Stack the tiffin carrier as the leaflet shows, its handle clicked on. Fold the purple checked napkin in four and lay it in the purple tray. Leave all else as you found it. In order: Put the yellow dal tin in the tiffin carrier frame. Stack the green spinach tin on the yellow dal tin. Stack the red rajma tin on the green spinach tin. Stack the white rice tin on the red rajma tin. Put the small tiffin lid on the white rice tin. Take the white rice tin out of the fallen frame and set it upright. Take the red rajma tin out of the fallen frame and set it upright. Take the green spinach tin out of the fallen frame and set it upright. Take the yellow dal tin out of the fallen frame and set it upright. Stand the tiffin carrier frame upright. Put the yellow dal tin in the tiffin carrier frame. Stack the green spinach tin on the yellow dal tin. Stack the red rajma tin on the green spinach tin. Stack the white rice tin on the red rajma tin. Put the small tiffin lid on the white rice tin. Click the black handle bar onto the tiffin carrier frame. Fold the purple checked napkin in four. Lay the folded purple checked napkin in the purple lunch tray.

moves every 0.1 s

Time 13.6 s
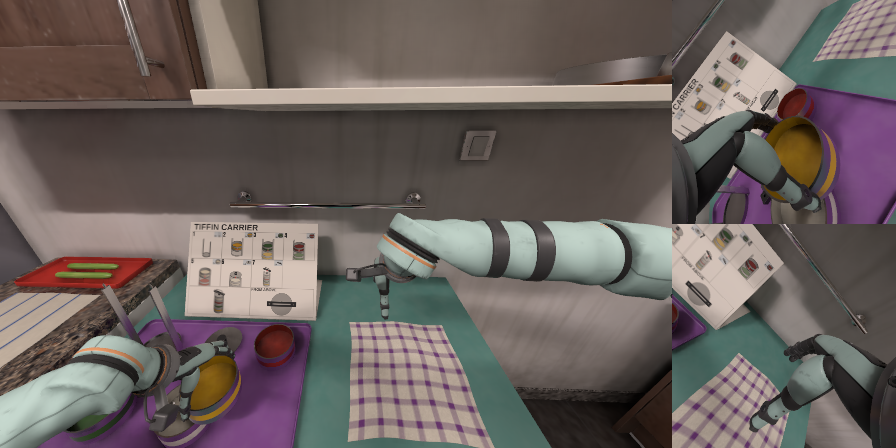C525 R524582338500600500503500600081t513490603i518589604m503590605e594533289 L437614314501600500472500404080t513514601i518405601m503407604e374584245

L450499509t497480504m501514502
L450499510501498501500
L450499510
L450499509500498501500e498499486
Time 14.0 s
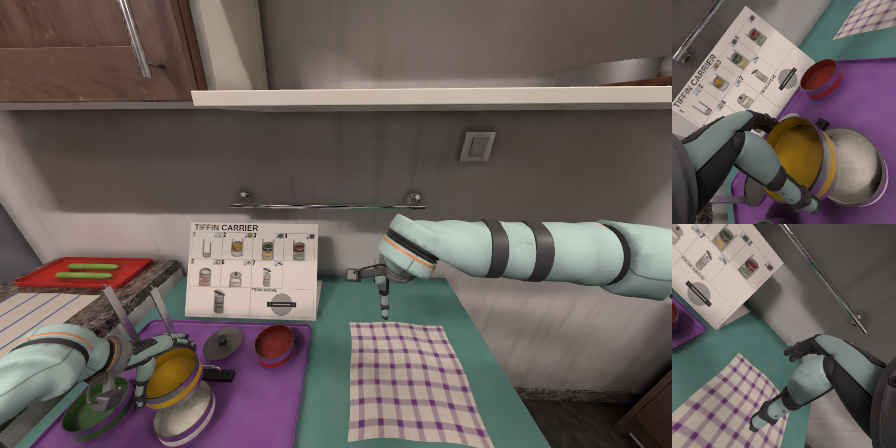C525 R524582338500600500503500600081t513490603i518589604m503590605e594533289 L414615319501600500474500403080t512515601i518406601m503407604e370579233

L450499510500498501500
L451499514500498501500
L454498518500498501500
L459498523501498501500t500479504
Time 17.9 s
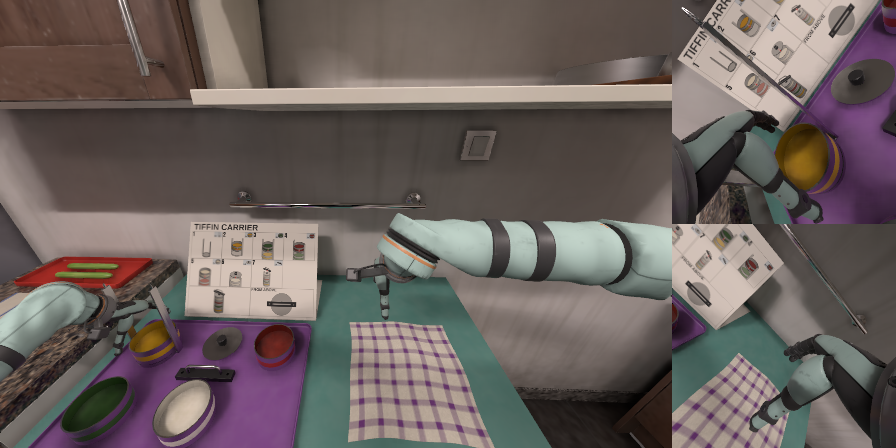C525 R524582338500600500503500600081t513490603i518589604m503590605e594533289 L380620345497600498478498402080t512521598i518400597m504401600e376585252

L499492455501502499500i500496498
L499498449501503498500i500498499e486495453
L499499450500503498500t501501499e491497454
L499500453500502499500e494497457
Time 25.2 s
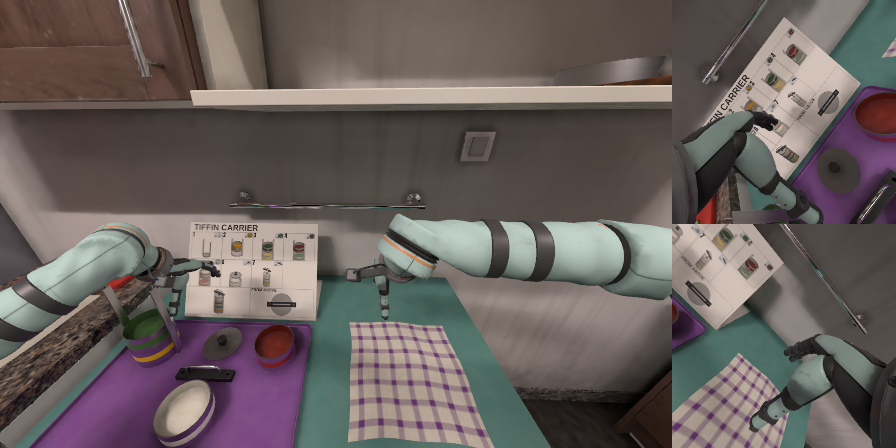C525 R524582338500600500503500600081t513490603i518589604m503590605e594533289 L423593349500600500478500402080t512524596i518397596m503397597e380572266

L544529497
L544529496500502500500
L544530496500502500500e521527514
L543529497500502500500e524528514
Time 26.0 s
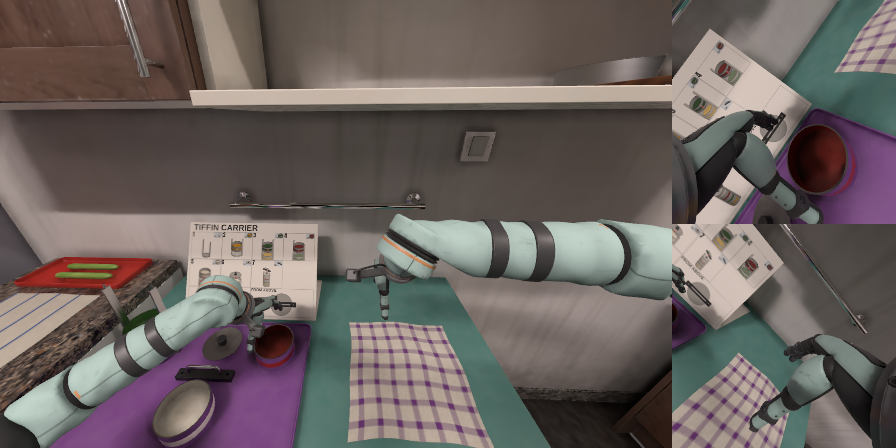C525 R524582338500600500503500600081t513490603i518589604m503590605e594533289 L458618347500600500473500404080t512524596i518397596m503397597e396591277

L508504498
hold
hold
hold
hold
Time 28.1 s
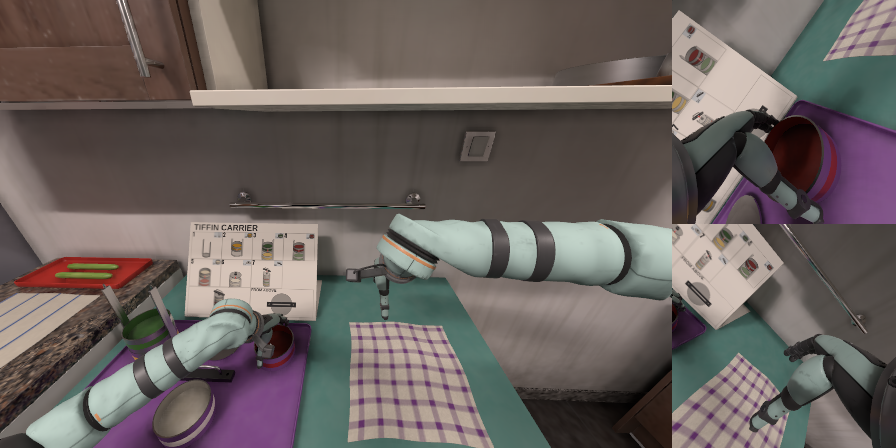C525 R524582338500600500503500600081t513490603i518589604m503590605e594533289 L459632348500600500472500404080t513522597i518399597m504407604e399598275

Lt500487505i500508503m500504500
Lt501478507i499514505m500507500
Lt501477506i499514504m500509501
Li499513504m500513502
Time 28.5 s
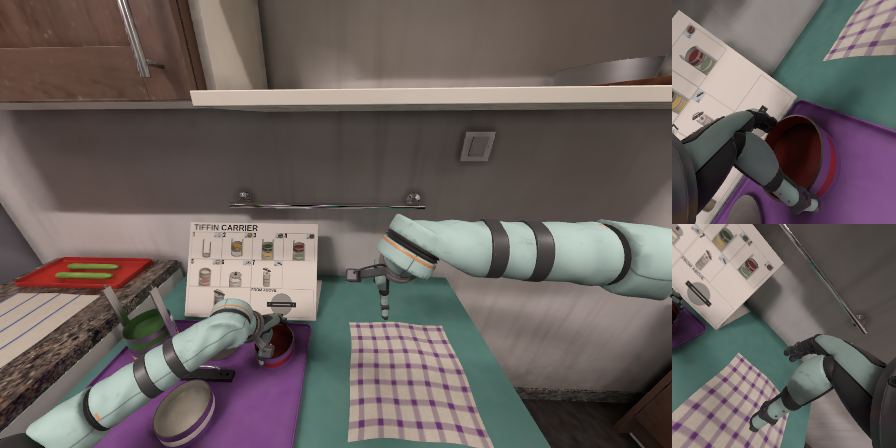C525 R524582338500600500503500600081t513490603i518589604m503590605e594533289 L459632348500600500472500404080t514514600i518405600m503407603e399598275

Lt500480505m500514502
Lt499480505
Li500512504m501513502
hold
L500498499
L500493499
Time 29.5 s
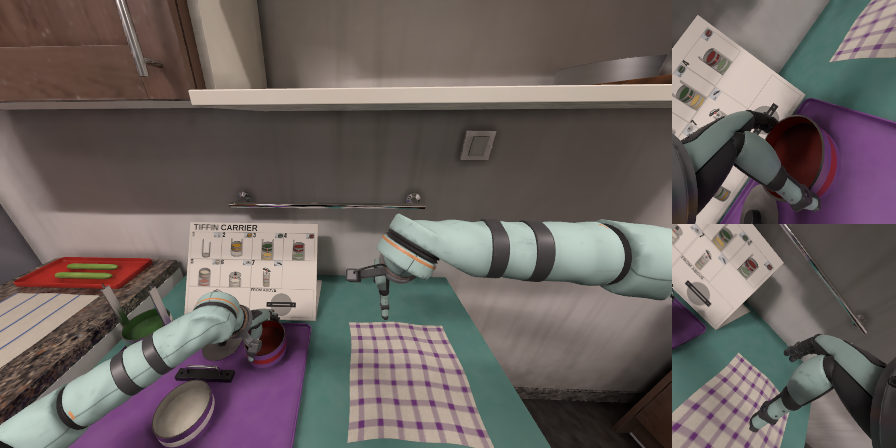C525 R524582338500600500503500600081t513490603i518589604m503590605e594533289 L453624345500600500473500404080t513514601i518405600m503407604e392593272

L457481483500499500500t498482504i499514504m501515502
L455482483
L454482484500499500500
L454482484500498500500e475478469
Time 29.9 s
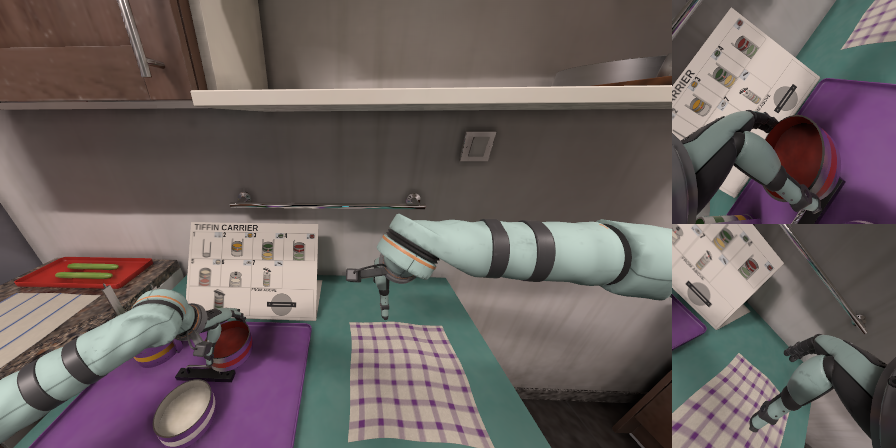C525 R524582338500600500503500600081t513490603i518589604m503590605e594533289 L433617338500600500474501403080t513515601i518405600m504407604e379583259

L455482483
L455482483
L454482483500499501500t498482504
L454482484499498501500e488473470
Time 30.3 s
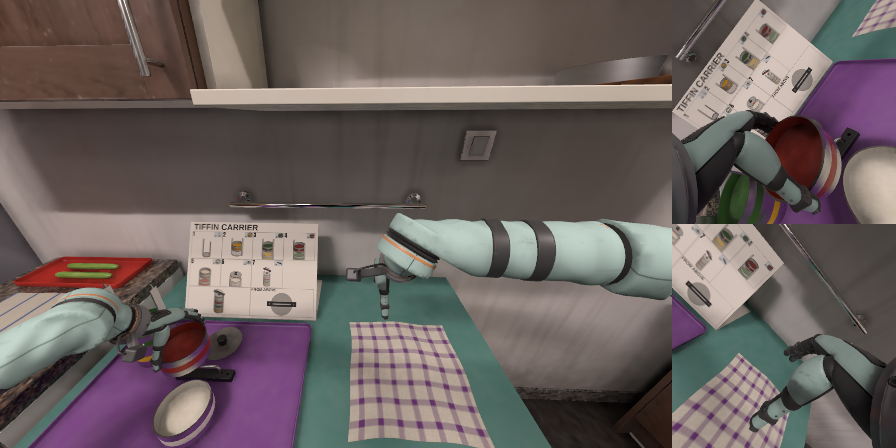C525 R524582338500600500503500600081t513490603i518589604m503590605e594533289 L413610331500600501476501403080t513515601i518406600m504407604e370570244

L455482485499498500500
L454484491500498500500
L453486499500498501500
L457489510500498501500
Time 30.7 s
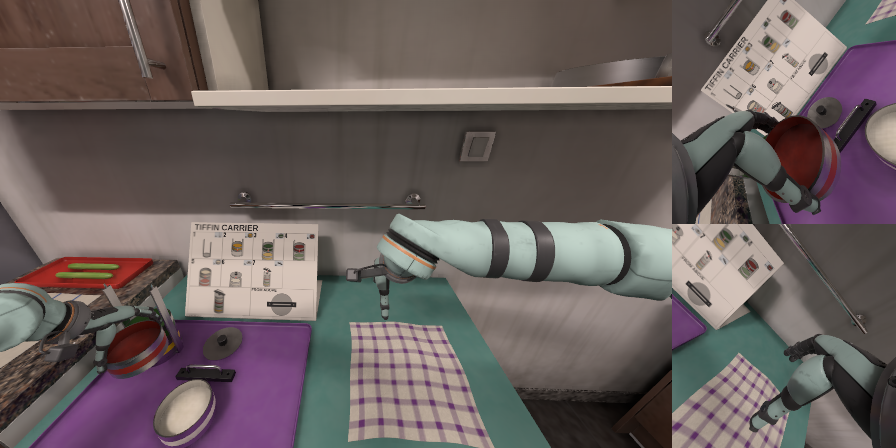C525 R524582338500600500503500600081t513490603i518589604m503590605e594533290 L392604328500600500478500402080t512515601i518406600m504407604e367563234

L464493518
L475496517500498501500
L487497511t499483504m501515502
L495497504
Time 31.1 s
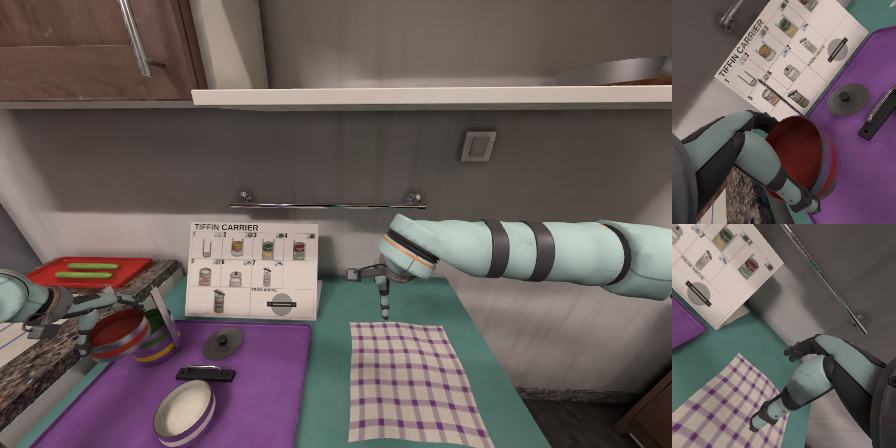C525 R524582338500600500503500600081t513490603i518589604m503590605e594533289 L380603334500600500481500402080t512515601i518406600m504407604e369564238

L500497500
hold
L501498499
L501498500
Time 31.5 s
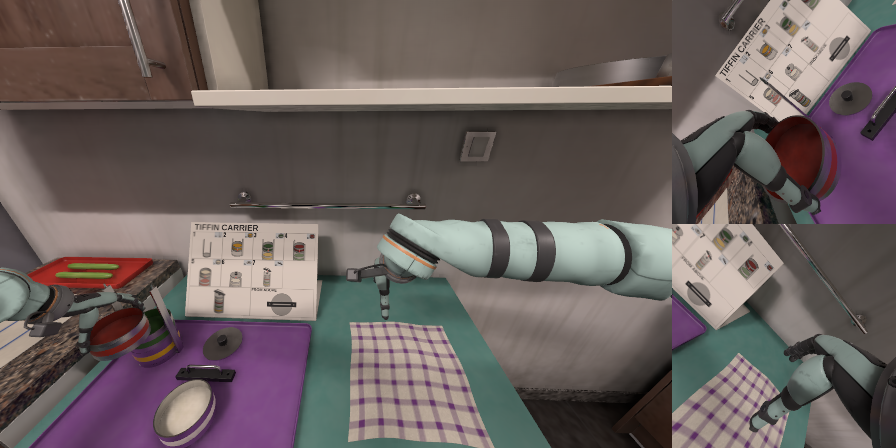C525 R524582338500600500503500600081t513490603i518589604m503590605e594533289 L380603335500600500481500402080t512515601i518406600m504408604e368565239

L501498506t499484504i498513504m500516502
L501497513500500499500
L501497520
L502498525
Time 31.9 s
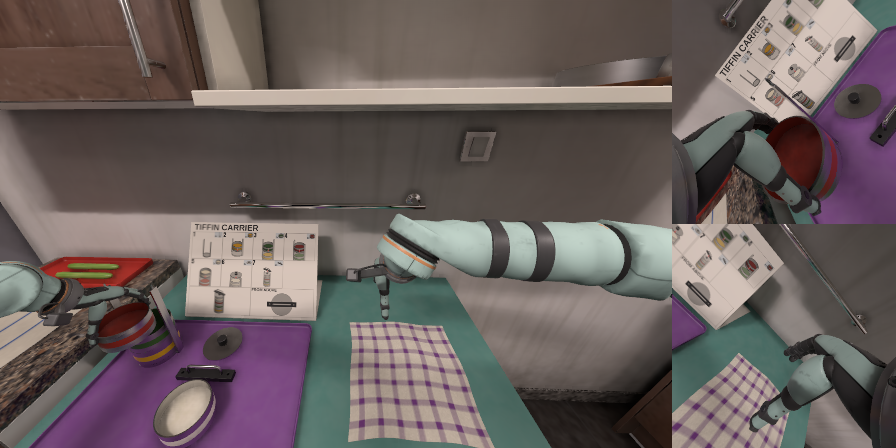C525 R524582338500600500503500600081t513490603i518589604m503590605e594533289 L380603341501600499481500402080t513516601i518406601m503408605e370567246

L502499525499500500500
L502501521
L501504512
L501507503
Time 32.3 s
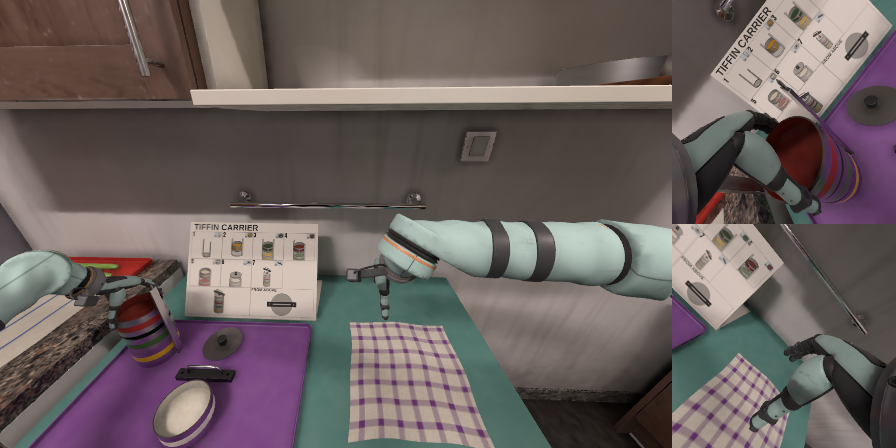C525 R524582338500600500503500600081t513490603i518589604m503590605e594533289 L380605350501600498480498402080t513516601i518406601m503408605e374571255

L501506499t499484503
L501504498
hold
hold
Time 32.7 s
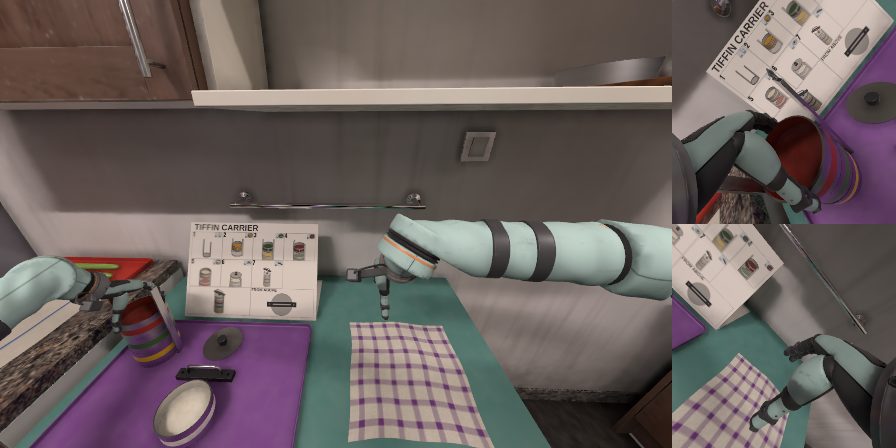C525 R524582338500600500503500600081t513490603i518589604m503590605e594533289 L380607350501600499481499402080t513515601i518406600m503408605e374573256

hold
L501499499t497489503i499510503m502512502
Lt499497501i500503501m501504501
L501498499t500501500i500499500m500499500
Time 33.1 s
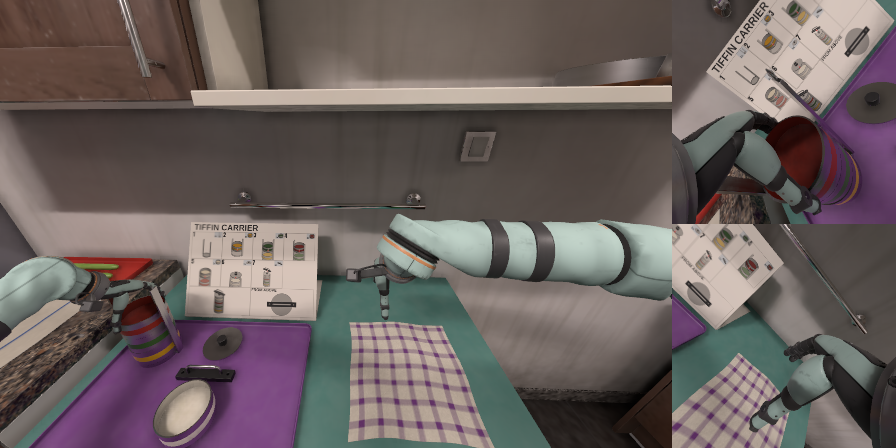C525 R524582338500600500503500600081t513490603i518589604m503590605e594533289 L380607350501600499481499402080t513516600i518405600m503407604e374573256

L501496499t500501499i500499499m500499499
L501491499t500501499i500499499m500499499
L501484497500500499500t500502498i500498498m500498498
L501474491t500505497i500494496m500493495
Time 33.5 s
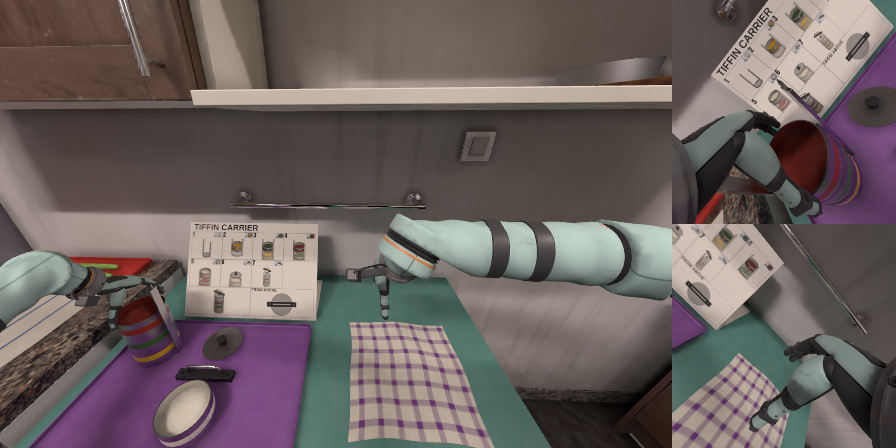C525 R524582338500600500503500600081t513490603i518589604m503590605e594533289 L380603349502600499481499402080t513518599i518403598m503405603e374571255

L500469482t500503499i500497498m500494496
L499479467t498505497i500494497m500493495
L501493454t499503498e486482458
L510503452t499503498i500498499
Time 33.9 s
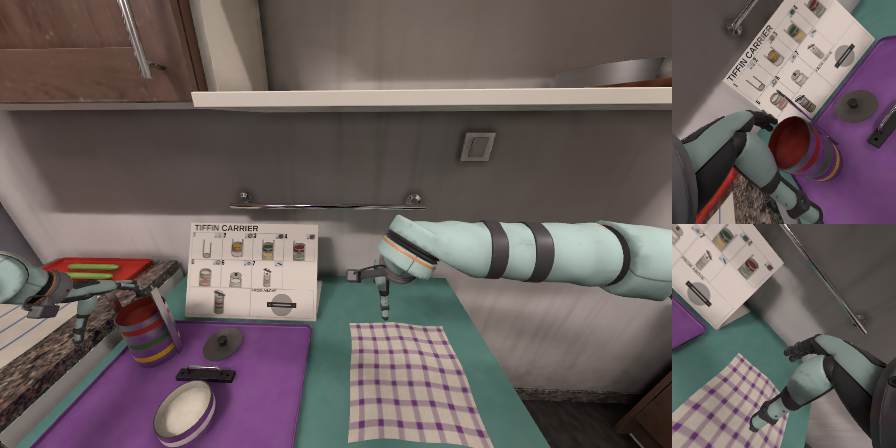C525 R524583338500600500503500600081t513490603i518589604m503590605e594534290 L380597335501600499481500402080t512523596i518396595m503397597e369563243

L520509455t501502498
L531516464499502500500e496501473
L539519473499503500500
L542521480500503500500
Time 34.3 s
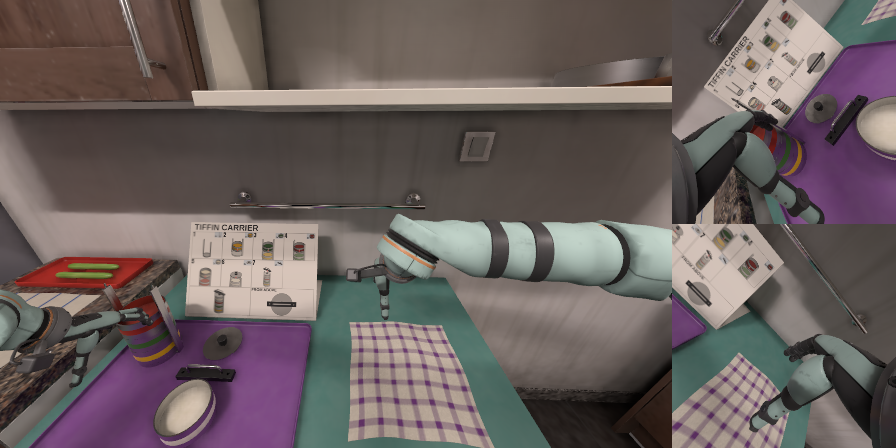C525 R524582338500600500503500600081t513490603i518589604m503590605e594533290 L394604321500600499478499402080t513525594i518397595m503397597e367561229

L543521483500503500500
L544521483
L543520483500502499500e501510507
L541520485501503500500e502519509
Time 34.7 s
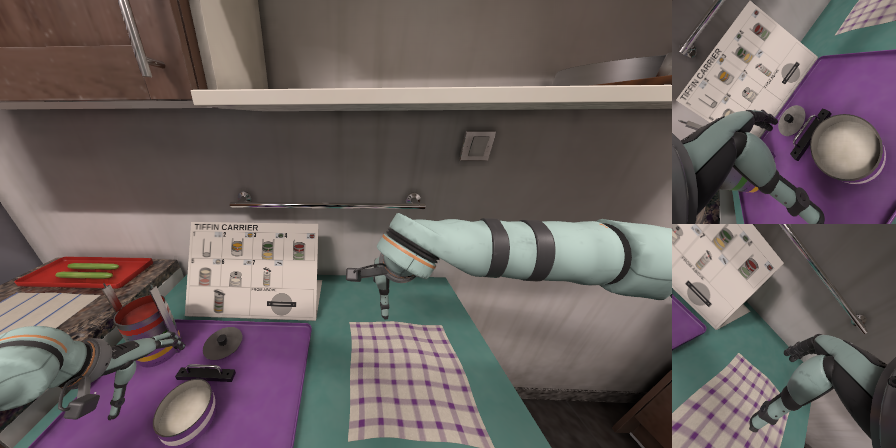C525 R524582338500600500503500600081t513490603i518589604m503590605e594533290 L413614314500600499475499403080t513525594i518397595m503397597e367564230

L537518487501503500500e504521512
L527512490e503518508
L517507493
L508502497
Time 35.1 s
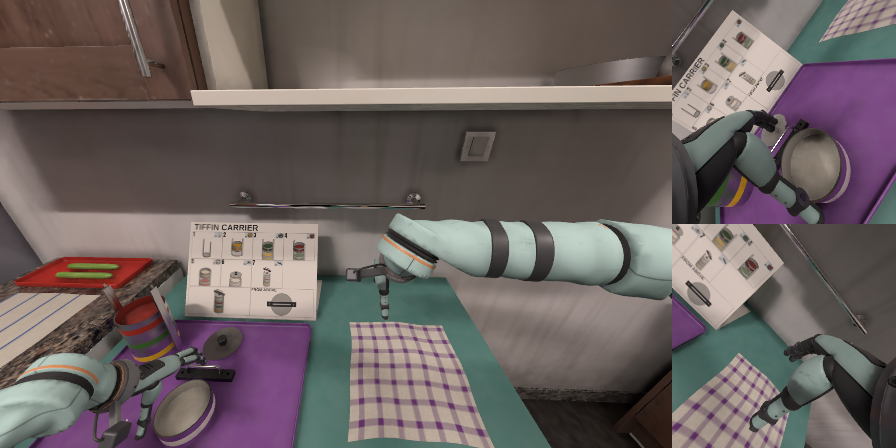C525 R524582338500600500503500600081t513490603i518589604m503590605e594533289 L424620311500600500473500404080t513525594i518397595m503397597e368571233

hold
L501498499
hold
L500499499
L500504499500501500500
L501511498t500499501i500502502m501502501
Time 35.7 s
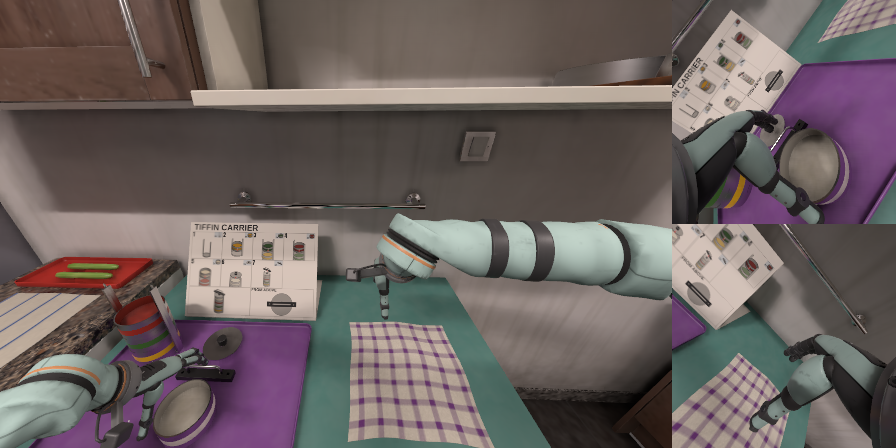C525 R524582338500600500503500600081t513490603i518589604m503590605e594533289 L424621311500600500472500404080t513525594i518397595m503397597e368573233

L501517498i500501501
L501520499t500494503i500505502m500504501
L501517499t500497502i500502501m500502501
L501512499t500496502i500504502
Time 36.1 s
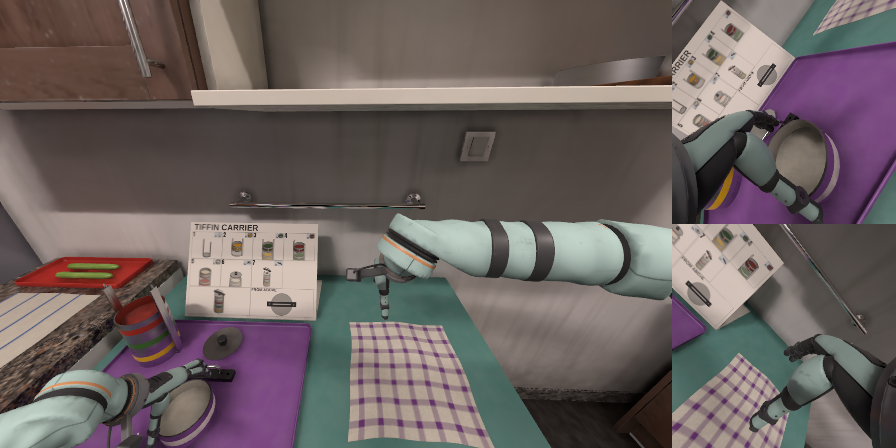C525 R524582338500600500503500600081t513490603i518589604m503590605e594533289 L424630311500600500472500404080t513521597i518401597m503400598e370580232

L501506499t500490505i500508504m500504502
Lt500501500i500499500m500500501
Lt500496502i500502501m500502501
Lt500504497i500496498m500501501
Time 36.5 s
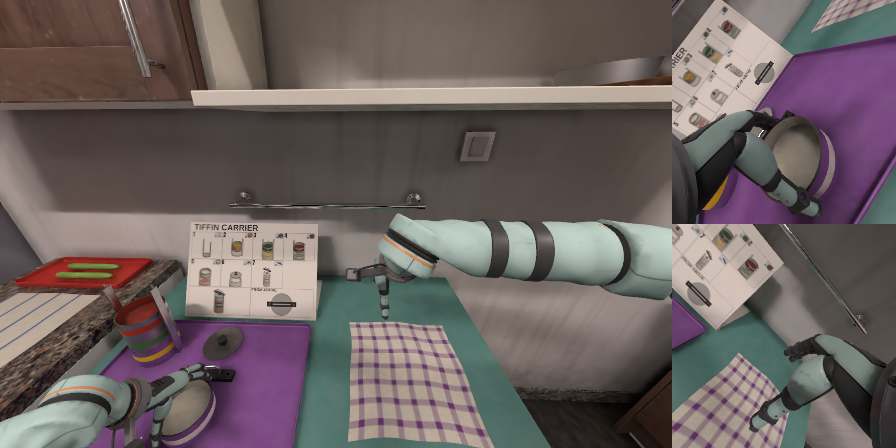C525 R524582338500600500503500600081t513490603i518589604m503590605e594533290 L424632311500600500472500404080t513518599i518402599m503401600e370581232

Lt500504498i500498499m500504503
Lm500504503
Lm500504503
Lm500505503
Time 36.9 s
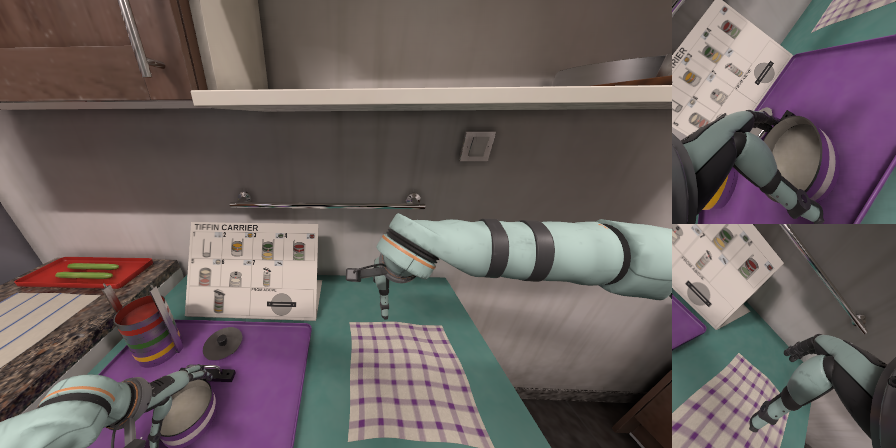C525 R524582338500600500503500600081t513490603i518589604m503590605e594533289 L424632311500600500472500404080t513522597i518400598m503405603e370581232

Lt500499500m500501500
Lt500490504i500506502m500504500
Lt500481506i499512504m500507500
Lt501475507i499516505m500509501
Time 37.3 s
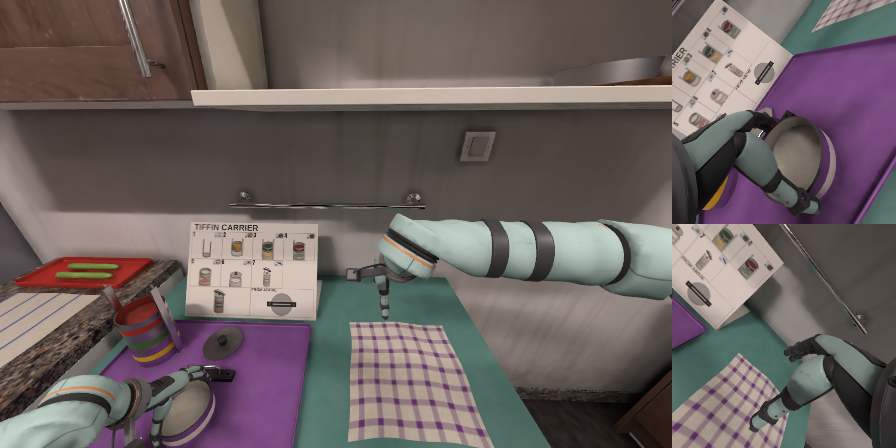C525 R524582338500600500503500600081t513490603i518589604m503590605e594533289 L424631311500600500472500404080t513515600i518406600m503407603e370581232

Lm500510502
Lt500480505i500513504m500512502
hold
Lt499480504m501512502
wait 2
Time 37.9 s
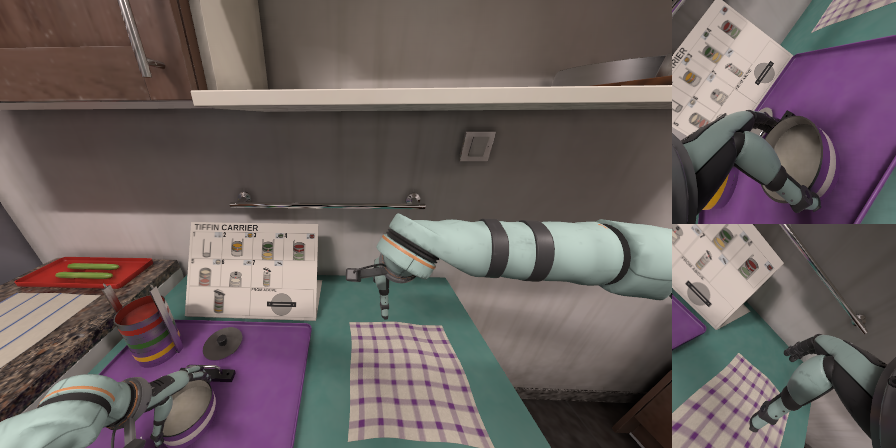C525 R524582338500600500503500600081t513490603i518589604m503590605e594533290 L424631311500600500472500404080t514514601i518406600m503407603e370581232

L500493499
L498485500t498482504m501513502
L491475502500499500500
L483467505
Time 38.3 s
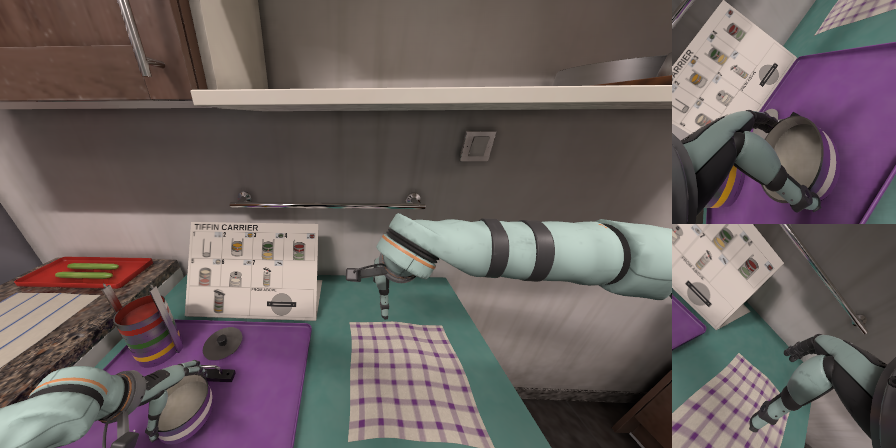C525 R524582338500600500503500600081t513490603i518589604m503590605e594533289 L422626312500600500473500404080t513514601i518406600m504407603e369575232

L475463509500498500500e495466498
L470462511e497469496
L469463511500498501500e498474496
L468463511501498501500e499480497
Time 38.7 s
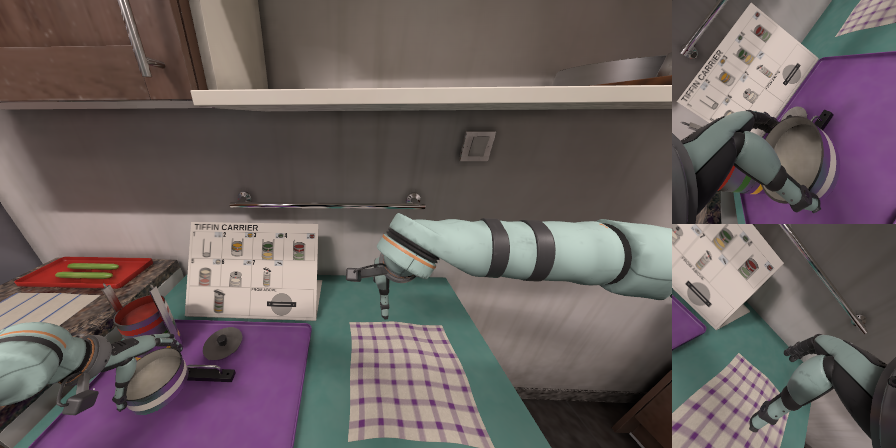C525 R524582338500600500503500600081t513490603i518589604m503590605e594533289 L409610317500600499475499403080t513514601i519406600m504407603e367561230

Re499500501 L467464512501498500500e500486498
L467465513500498500500e501488503
L467469516500498501500
L466473521500498501500
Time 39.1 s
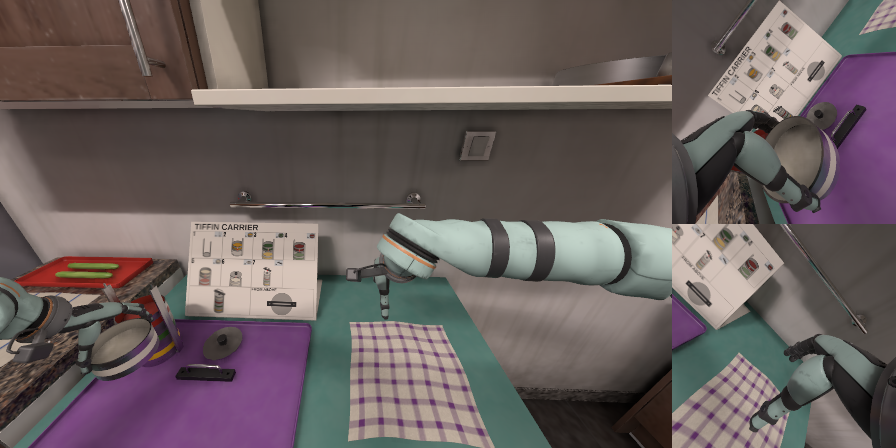C525 R524582338500600500503500600081t513490603i518589604m503590605e594533289 L394596323501600500478500403080t513514601i519406600m504407603e367555230

L468481524500498501500
L471488524501498501500t499483504i498514504m500514502
L479493518501498501500
L489497510
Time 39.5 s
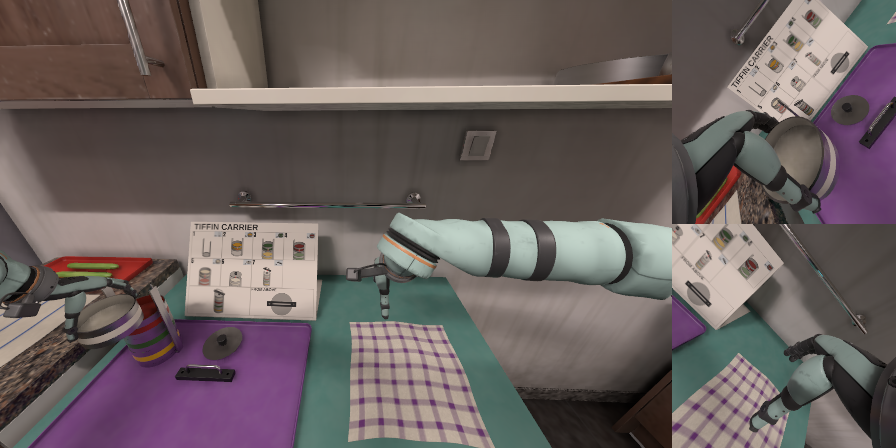C525 R524582338500600500503500600081t513490603i518589604m503590605e594533289 L381591333501600500480500402080t513515601i518406600m503407604e369551238

L496499504
hold
hold
hold
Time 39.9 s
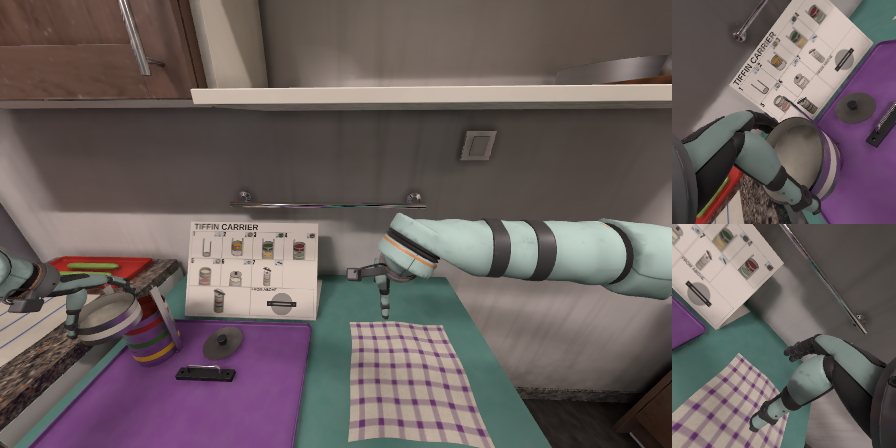C525 R524582338500600500503500600081t513490603i518589604m503590605e594533289 L380591335500600500480500402080t513515601i518407600m503408604e369552239

hold
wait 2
L501497497
hold
hold
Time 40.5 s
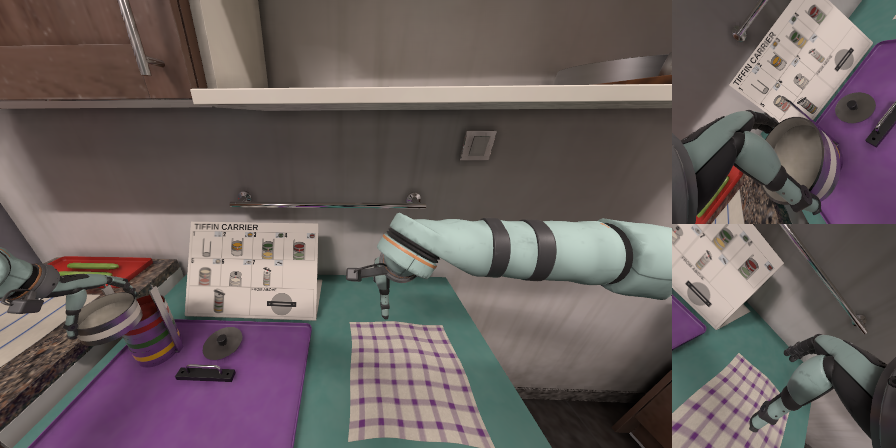C525 R524582338500600500503500600081t513490603i518589604m503590605e594533289 L380591334500600500480500402080t513515601i518407600m503408604e369552239

Lt499483504m502513502
hold
L501498502
L501498508
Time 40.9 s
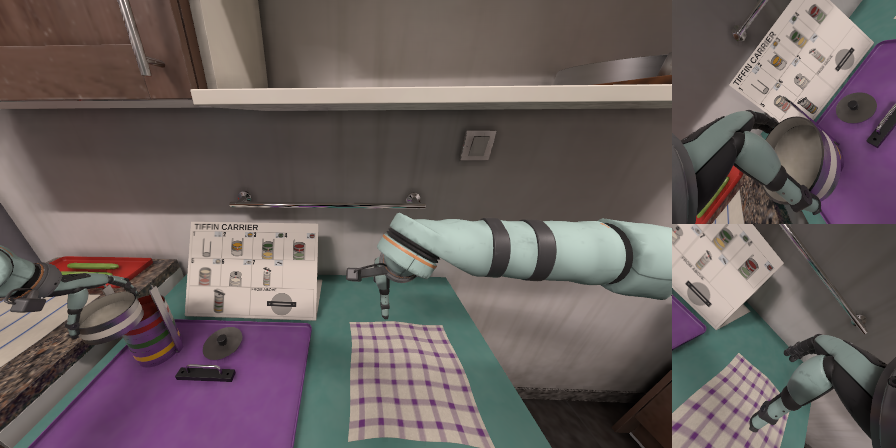C525 R524582338500600500503500600081t513490603i518589604m503590605e594533289 L380591336500600500480500402080t513515601i518407600m504408604e369553240

L501497516499499500500
L502498524
L503499526500500501500
L503500524500500501500
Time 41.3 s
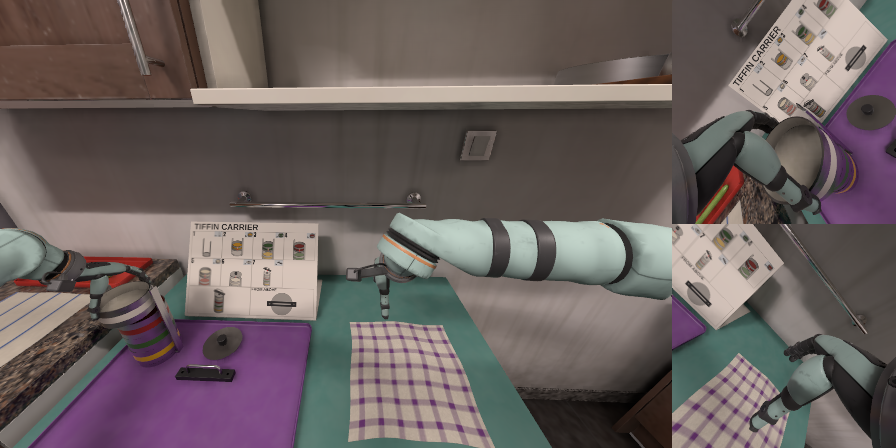C525 R524582338500600500503500600081t513490603i518589604m503590605e594533289 L380592346500600498481498402080t513515601i518407600m504408604e371560251

L502502517499500501500
L502506507
L501507500
L500505498t499484504
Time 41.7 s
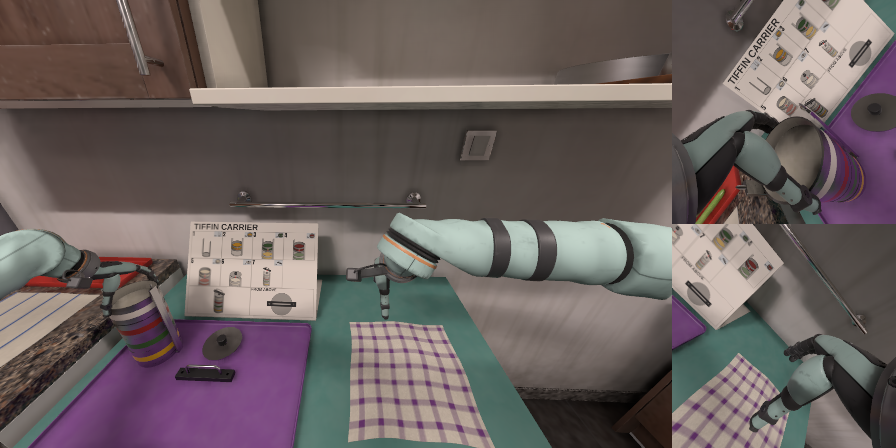C525 R524582338500600500503500600081t513490603i518589604m503590605e594533289 L380595350499600497481497402080t513515601i518407600m504408604e374564256

L501502499
hold
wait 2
Lt499492502i499507502m500507501
Lt500499500i500500501m500500501
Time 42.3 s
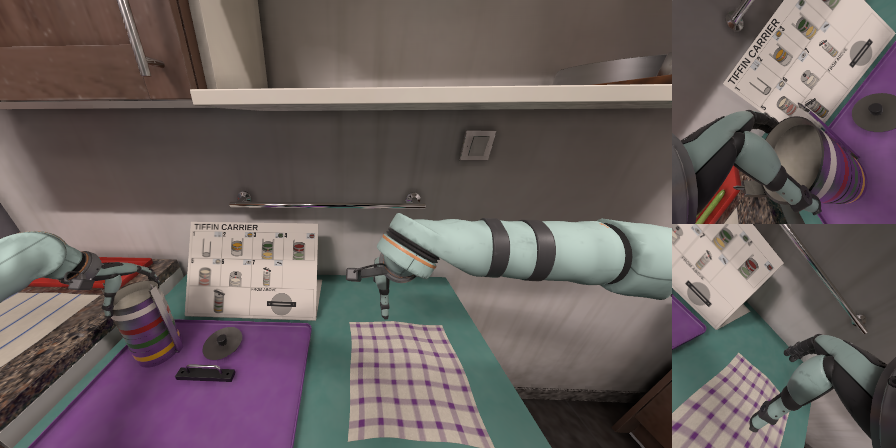C525 R524582338500600500503500600081t513490603i518589604m503590605e594533289 L380595350499600498481498402080t513516601i518406600m504407604e374564257

L501499498t500501499i500499499m500499499
L501497498t500502499i500499499m500499499
L501492498t500503498i500499498m500499498
L502484498t499500500i500501500m500501500
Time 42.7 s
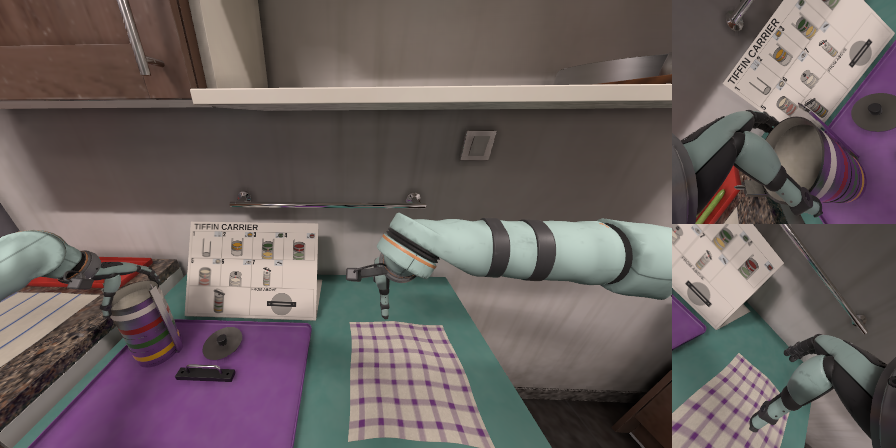C525 R524582338500600500503500600081t513490603i518589604m503590605e594533289 L380595350499600497481497402080t513518600i518404599m503405603e374564256

L505473498t500503498i500498498m500497498
L511467498t500499501i500496500m500503502
L527471498t500492504i500502503m500508503
L541481498t500489505i500507506m500512503
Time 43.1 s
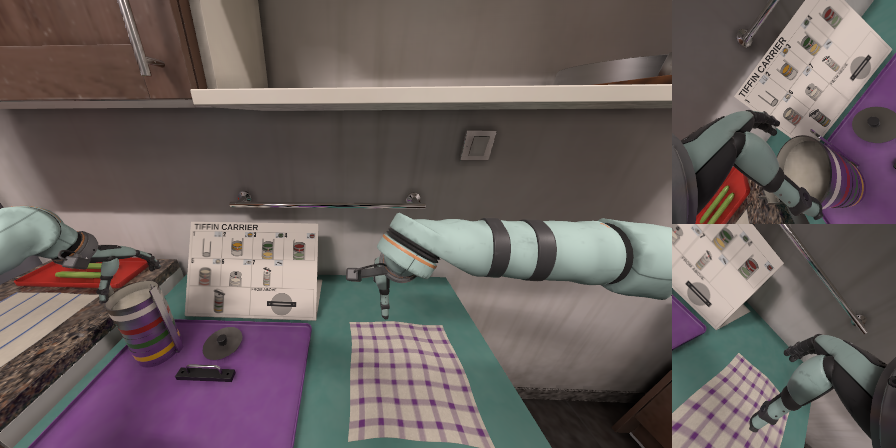C525 R524582338500600500503500600081t513490603i518589604m503590605e594533289 L386583350499600497481497402080t513517600i518401599m503407604e374559258

L546496498i500513506m500512501
L545509499t500489502i500514504m500511500
L538523500501502499500t500491501i500512502m500512500
L529535501501504499500i500508501m500513501
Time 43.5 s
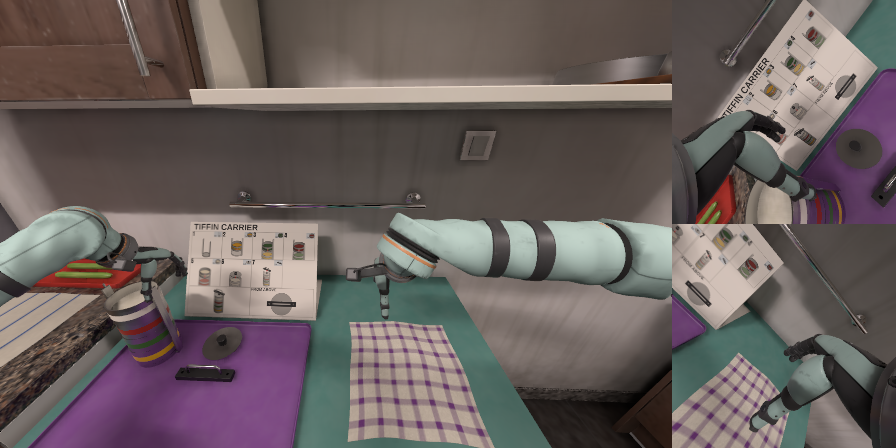C525 R524582338500600500503500600081t513490603i518589604m503590605e594533289 L405587350499600498480498402071t513504604i518418605m503422605e375561261

L523540502501503499500t500498500i500510500m500512500
L520542502501503500500t500496500i500513500m500505500
L519543502501503500500t500491500i500512500m500504500
L519543502501502499500t500487500i500506500m500502500
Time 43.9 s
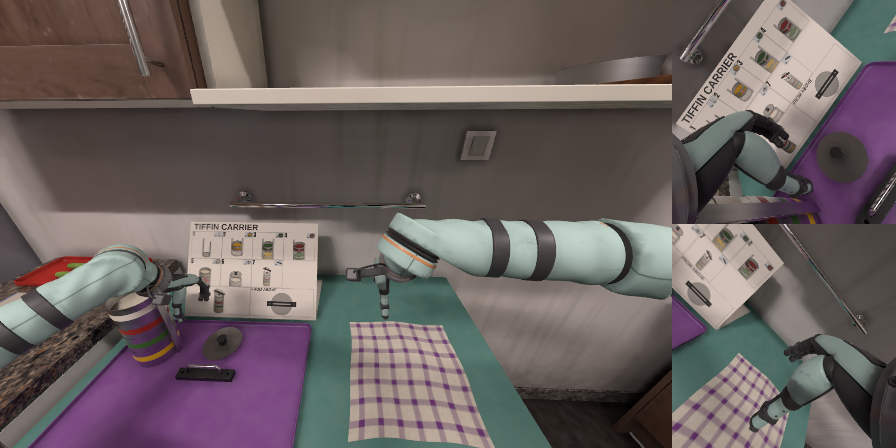C525 R524582338500600500503500600081t513490603i518589604m503590605e594533289 L414607352499600499475499403053t513498604i518431605m503433605e378572263

L518540501501502499500t500497500
L516534501501502500500t500490500i499508499m500504499
L512525500t500497500i500502500m500501500
L508514500500501500500t500493500i500504500m500502500
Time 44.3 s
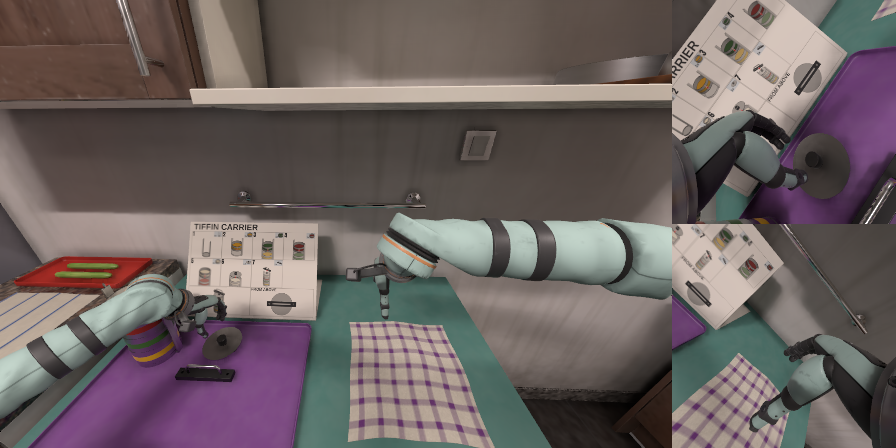C525 R524582338500600500503500600081t513490603i518589604m503590605e594533289 L420623353500600500473500404039t513488604i518437605m503436605e381581264

L504506499t500499500i500497500m500498500
Li500498500
L500498499
hold
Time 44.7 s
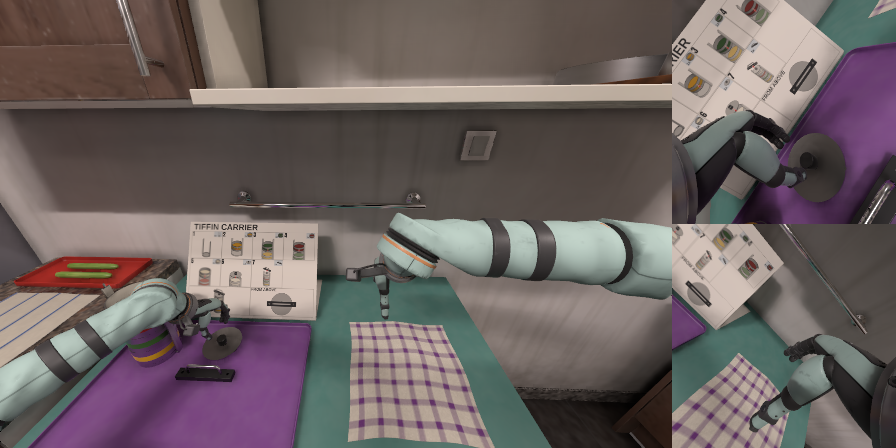C525 R524582338500600500503500600081t513490603i518589604m503590605e594533289 L421625353500600499473499404040t513487604i518435605m503434605e382582265

hold
hold
hold
L501497500
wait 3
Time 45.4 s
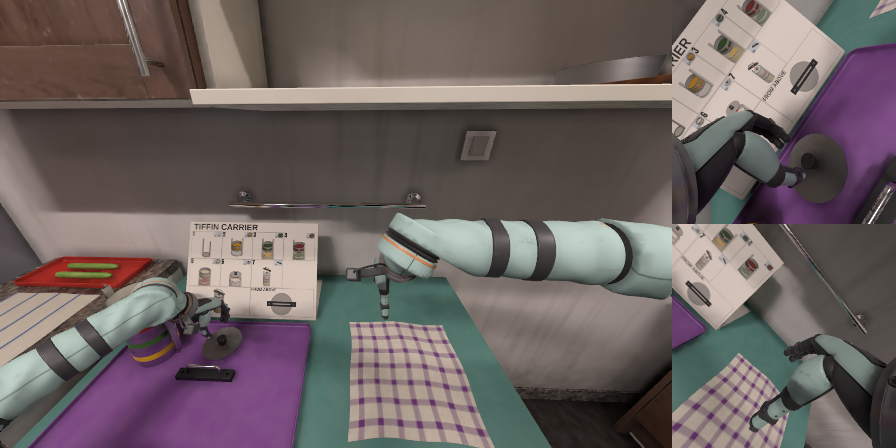C525 R524582338500600500503500600081t513490603i518589604m503590605e594533289 L421624353500600499473499404040t513487604i518435605m503434605e382582265

L500505499
L500512499501500500500t500498500i500501500m500502500
L500517499t500495500i500503500m500501500
L501520499t500498500i500502500m500502500
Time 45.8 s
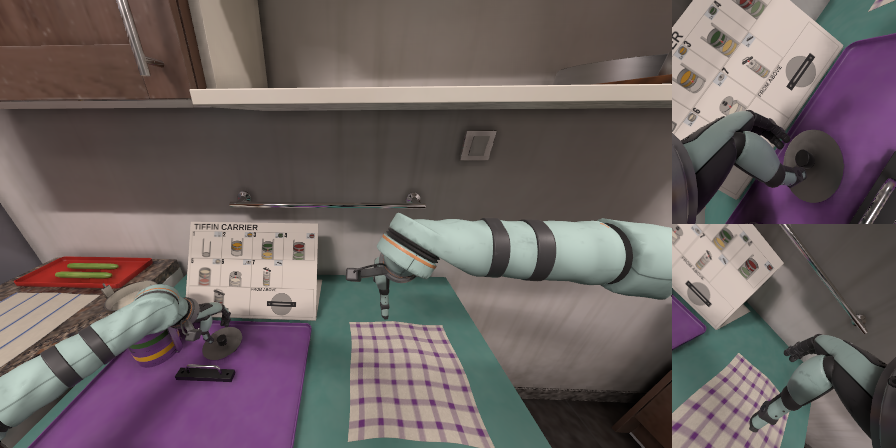C525 R524582338500600500503500600081t513490603i518589604m503590605e594533289 L421630353500600500473500404037t513486605i518436605m503435605e382585264

L501518499t500497500m500501500
L501513499t500490498i500506499m500504499
L501506499t500497500i500501500m500501500
Lt500502500
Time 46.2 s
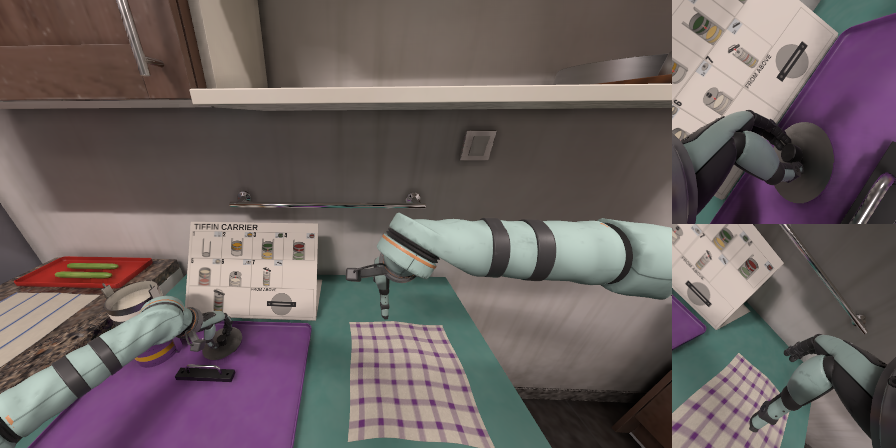C525 R524582338500600500503500600081t513490603i518589604m503590605e594533289 L421636353500600500473500404027t513479604i518440605m503438604e384588264

hold
Lt500499500i500502500m500502500
Lt500496500i500504500m500504500
hold
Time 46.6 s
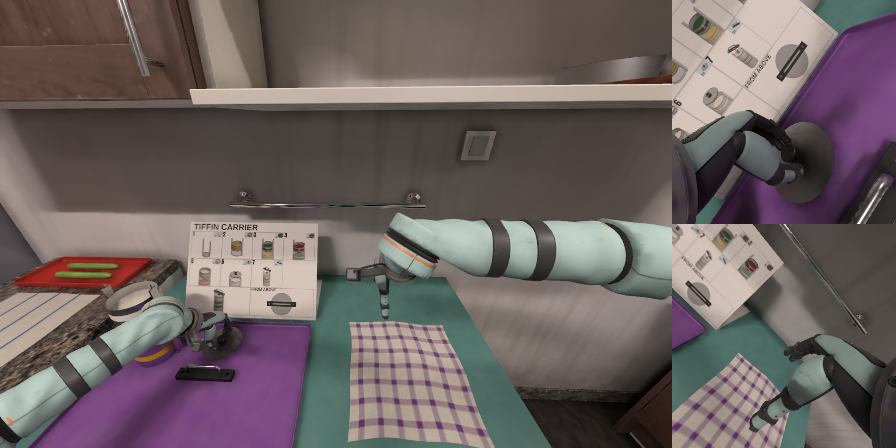C525 R524582338500600500503500600081t513490603i518589604m503590605e594533289 L421636353500600500473500404028t513481604i518440605m503439605e384588264

Lt500496500i500504500m500504500
Lt500497500i500504500m500504500
Lt500497500i500504500m500504500
Lt499501500i500499500m500504500
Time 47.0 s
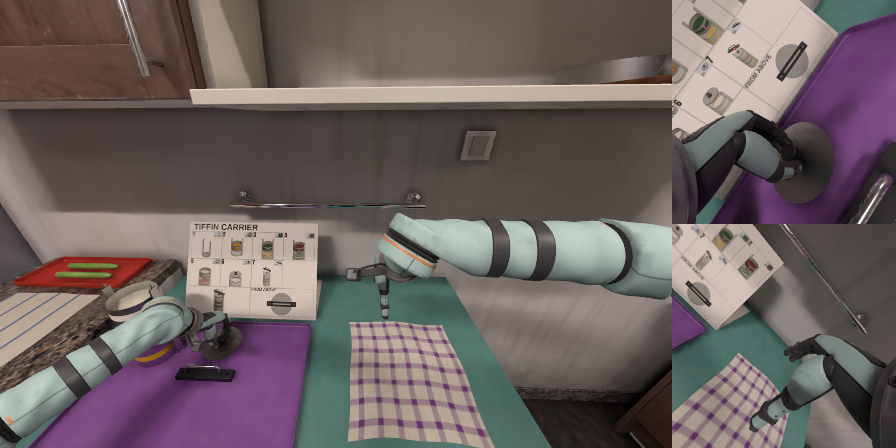C525 R524582338500600500503500600081t513490603i518589604m503590605e594533289 L421636353500600500473500404021t513478604i518444605m504444605e384588264

Lm500504500
Lm500504500
Lt500501500m500504500
Lm500504500
